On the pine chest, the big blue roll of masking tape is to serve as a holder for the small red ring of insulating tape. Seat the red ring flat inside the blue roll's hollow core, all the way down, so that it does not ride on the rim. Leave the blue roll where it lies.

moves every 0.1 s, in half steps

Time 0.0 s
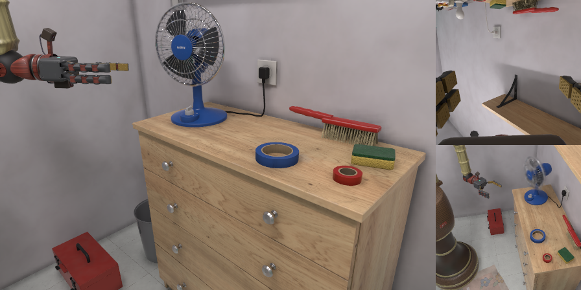C523 R439534456600507499501505600132e365426443

R499496497500500500460
R505496494505506503460
R517498488513514504460
R532498480525524508500
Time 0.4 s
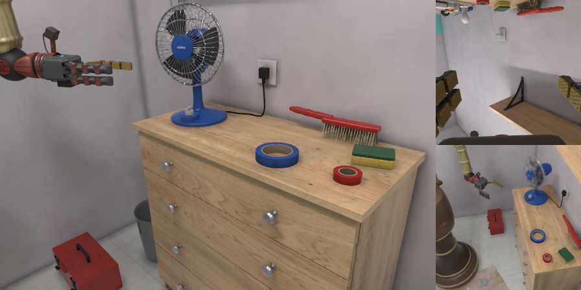C523 R442535454599509493507499600127e366425442

R546498474534534512460
R554498469542540514460
R556500468545544513460
R556500468547544512460
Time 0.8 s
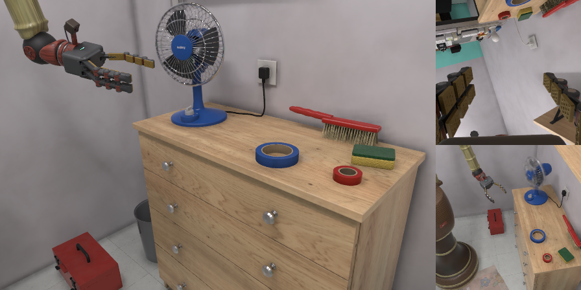C523 R453535449592524470536472589093e373421437

R555500469548544511460
R553500470549544509460
R553502470549544509460
R554500471550542507460
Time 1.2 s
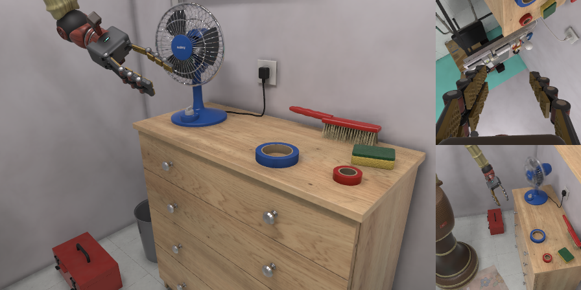C523 R465536443578543454563449559056e381416431

R555500469549542504465
R554500471550544503500
R554502471550544503500
R556502472549544500500
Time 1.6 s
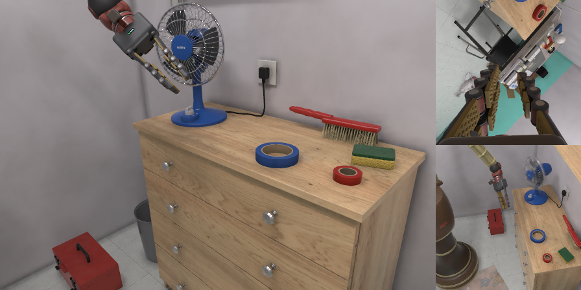C523 R477537437562562451576436516026e389413423

R556502472549544500500
R556504472548546497500
R558502473548546497500
R560504474547546494500
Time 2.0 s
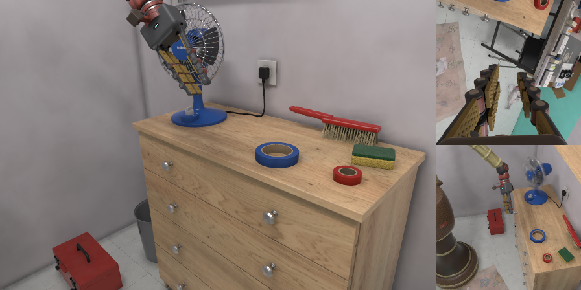C523 R490539432548577457572438469026e398412414

R563504473547546494500
R561506472546548494500
R561506472546548494500
R563506473545548491500
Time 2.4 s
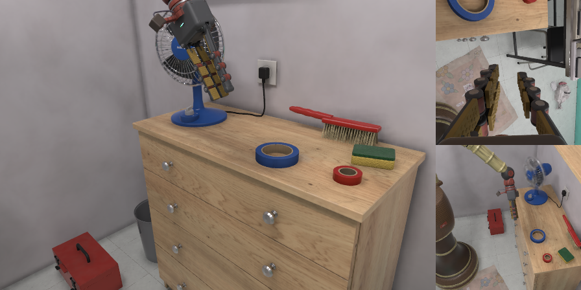C523 R503541427538587469551452429026e406413406

R565506472545548491500
R567508473545548491500
R569508474542550492500
R567510473542550492500
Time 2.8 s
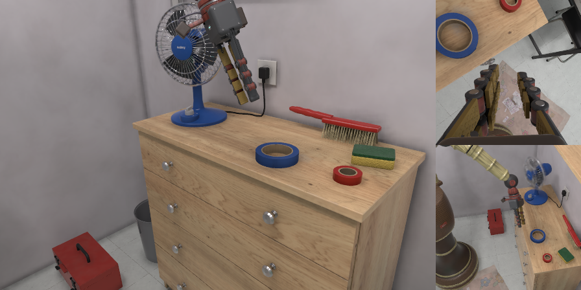C523 R518543421535592484519476405026e414416398

R569512474543550490500
R571512475543552490500
R571514475540552491500
R572516476540552491500
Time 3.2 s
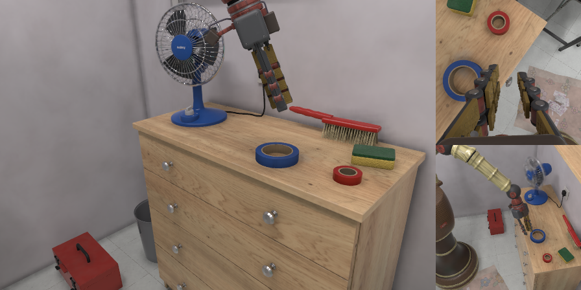C523 R533547416537593498481505402026e423422391

R574522477540552491500
R576524477542552492500
R575526479541550494500
R573532483541550494500
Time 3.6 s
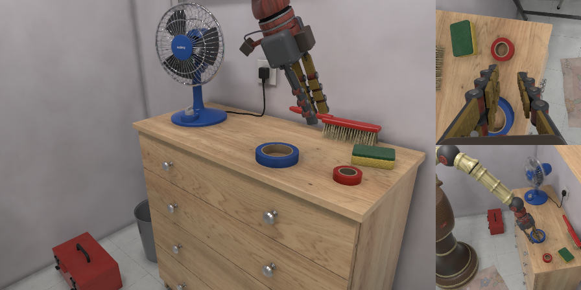C523 R550553412542590510449533421026e431432385

R572538486541552494500
R569542492541550494500
R564546496540546495500
R551546501534540495500
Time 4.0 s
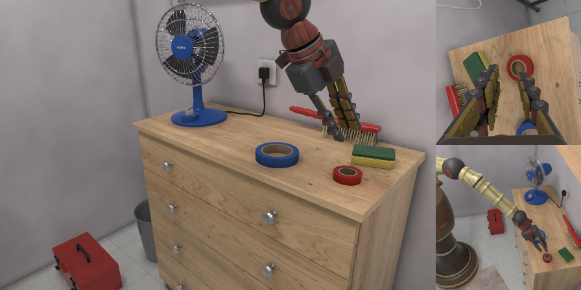C523 R564562411550585519427552455026e439447382

R536540504527532495500
R518522509517520497500
R504508504
R496498503503500499500
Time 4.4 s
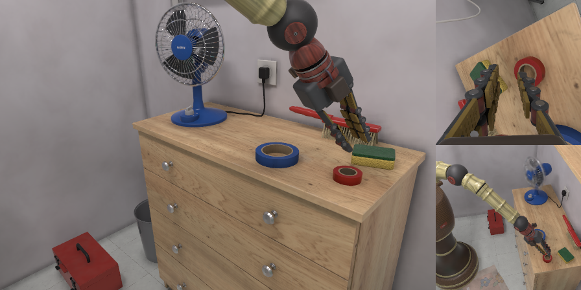C523 R569567412553582521423557470026e442455381

hold
R496496498
hold
R500504504499500502500
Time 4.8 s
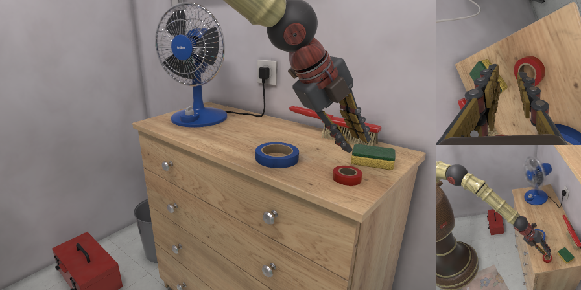C523 R568567412553582521424557470026e442455381

R504514515498500504500
R508528524497498505500
R512542526496498509500
R517550524495498511500
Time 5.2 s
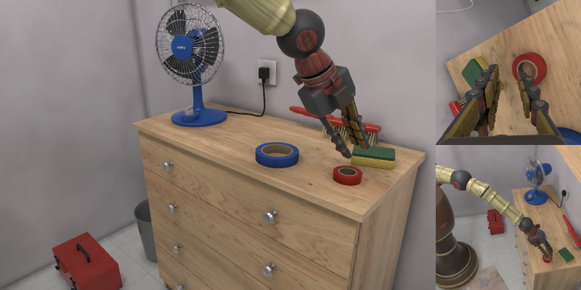C523 R571574417548586519421552468026e445464384

R518558518494498513500
R513554511496498509500
R507546504497500505500
R504530502
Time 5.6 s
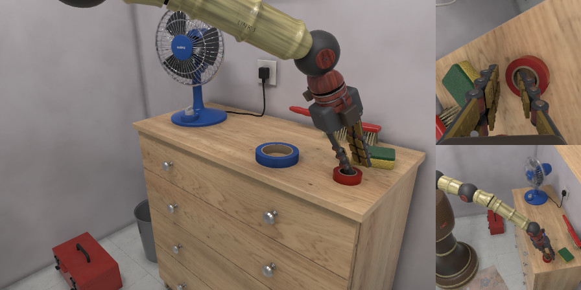C523 R575586419542589517418545466026e448485386

R498522499
R494510499
hold
hold
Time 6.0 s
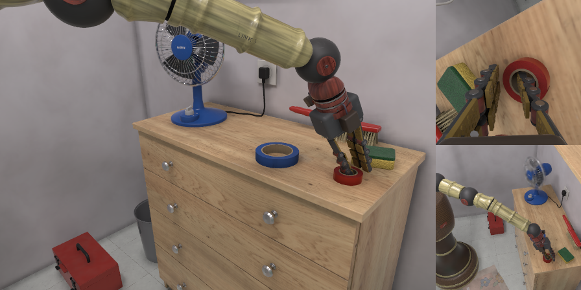C523 R575588420542589517418546466026e448493387

R490500497500500500474
hold
hold
hold
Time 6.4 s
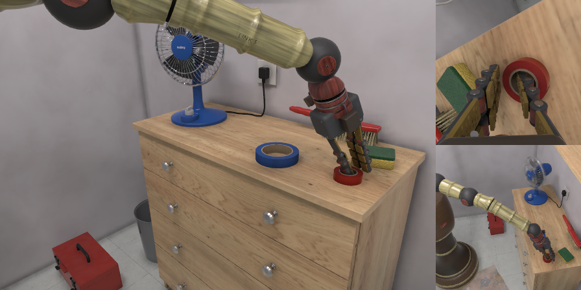C523 R575588420542589517418545466021e448493387

hold
hold
hold
hold
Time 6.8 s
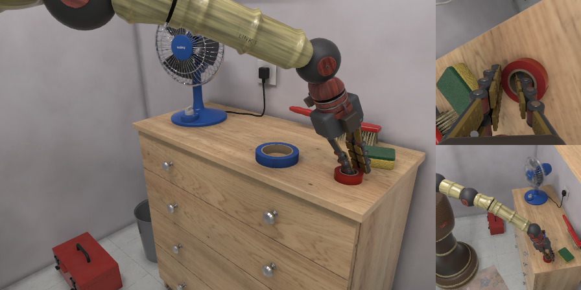C523 R576588420542589517418545466018e448494387

R491494496
R490480497
R489460499
R482434505502498496500
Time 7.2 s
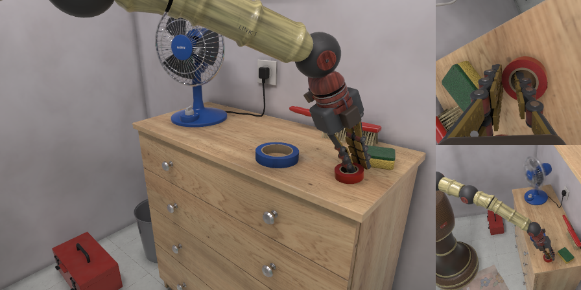C523 R575584420542589517418546466016e448489387

R471420514503496495500
R450416533504488493500
R430428550504480496500
R417446564504472496500
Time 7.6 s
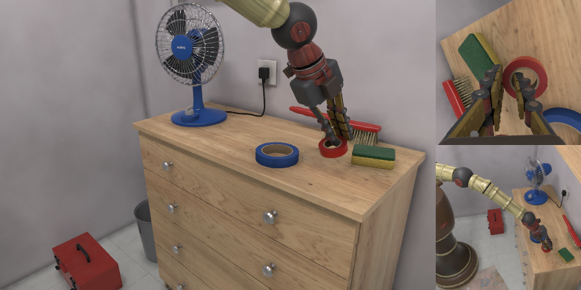C523 R565570428545586523424551459015e444462389

R413460571504470496500
R410476574504470496500
R411484572504470496500
R415498567503472499500
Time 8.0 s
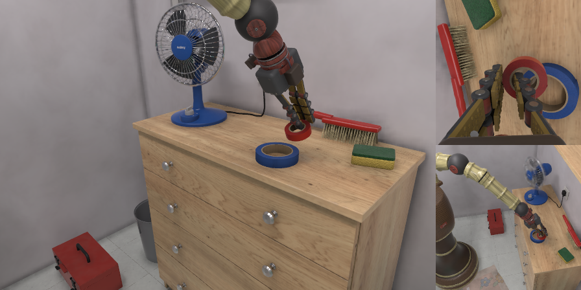C523 R547565443543584534436555446015e435447392

R427508557502474501500
R448522541502482501500
R470528525502488501500
R486520511
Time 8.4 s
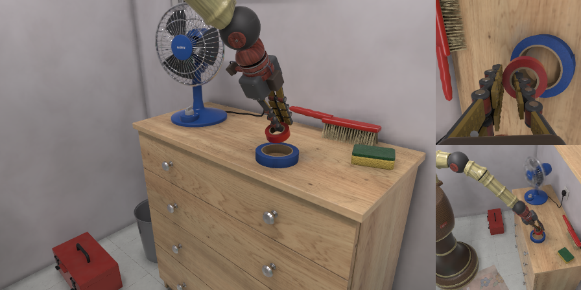C523 R538571451538584539443554439015e432447396

hold
hold
hold
hold
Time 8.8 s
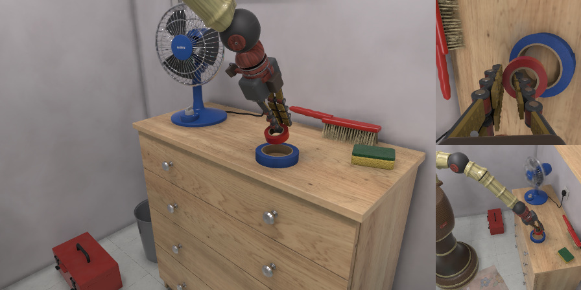C523 R538571451538584540443555439015e432448396

hold
R495492497
hold
R496492496
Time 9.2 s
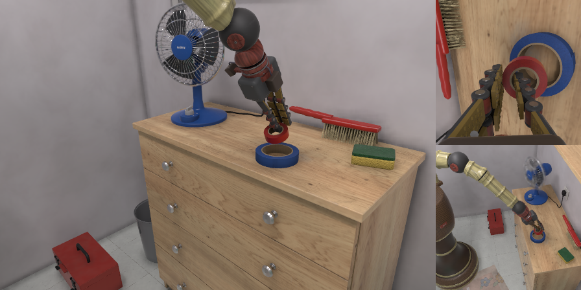C523 R537570451538584540443555439015e432447396

hold
hold
R501502498496500503500
R504508497495500506500
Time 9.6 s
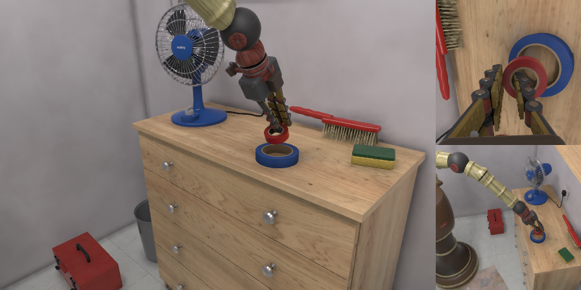C523 R538571451536585538442553438015e432448396

R504518497491502509500
R502526496491502509500
R499532497491502509500
R497534496493500505500
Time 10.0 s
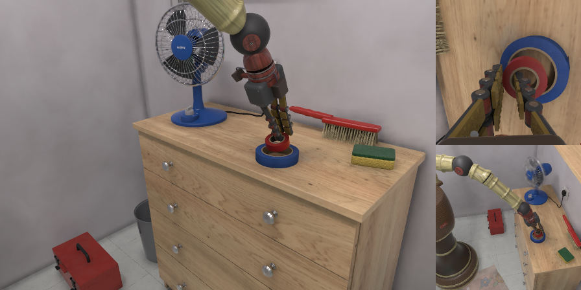C523 R539578451531589532438545436015e436453398

R496532496496500503500
R496528498
R496522498
R496516498
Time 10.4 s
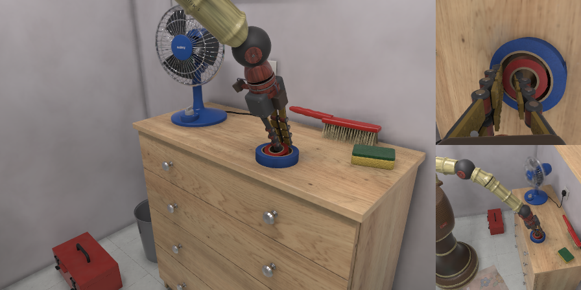C523 R538584451530590532438544435015e437458399

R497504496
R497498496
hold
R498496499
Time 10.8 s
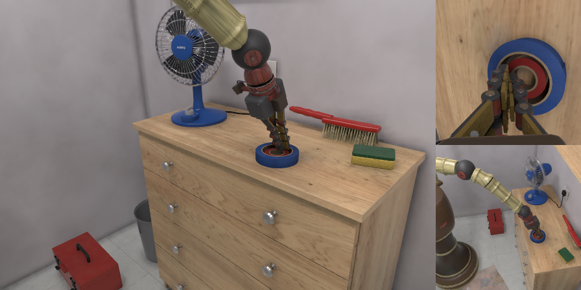C523 R538585451530590532438544435000e437459399

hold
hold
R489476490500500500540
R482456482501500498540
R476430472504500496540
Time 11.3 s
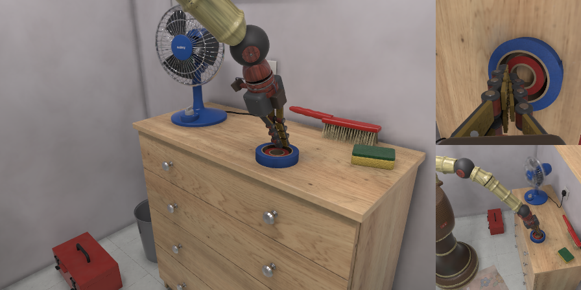C523 R537581449531590532438544435000e436454398

R467424468507500495540
R464414464509500491540
R462414463509500491540
R465420463509500491540
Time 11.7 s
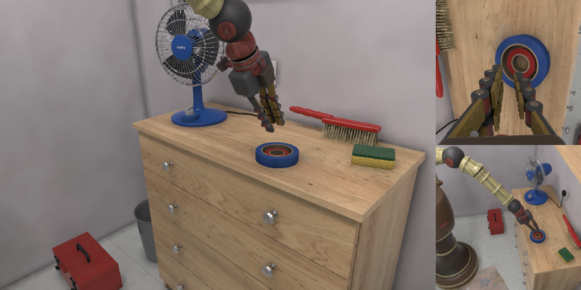C523 R531565443536586537441552438020e428438392

R468430466510498494540
R473446473507498495540
R480458481504500497540
R487476489503500499533
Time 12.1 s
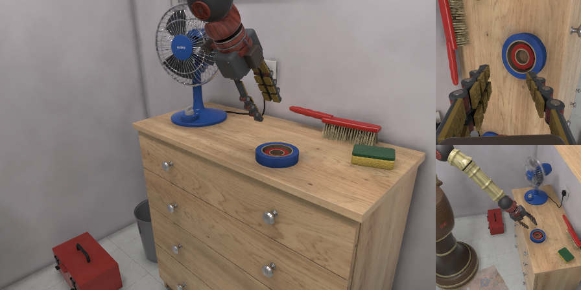C523 R525554437540582541443557441056e420429386

hold
hold
hold
hold
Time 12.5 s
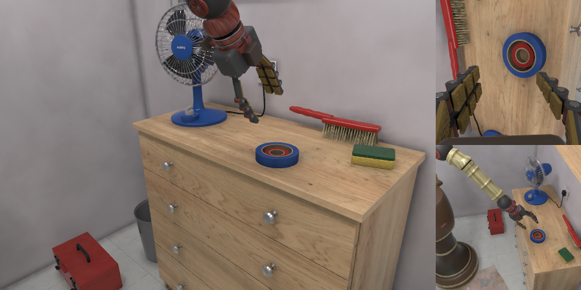C523 R525553437540582542443558441080e419428386

hold
hold
hold
hold
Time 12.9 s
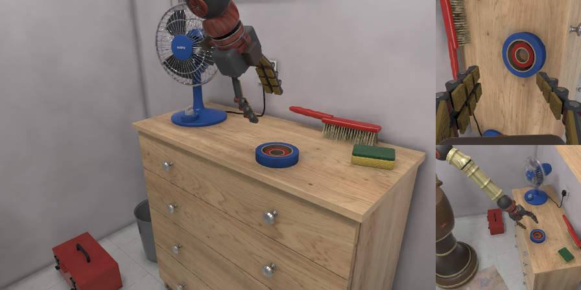C523 R525553437540582542443558441080e419428386

hold
hold
hold
hold
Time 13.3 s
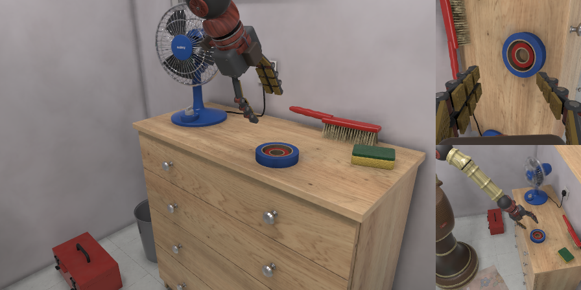C523 R525553437540582542443558441080e419428386

done
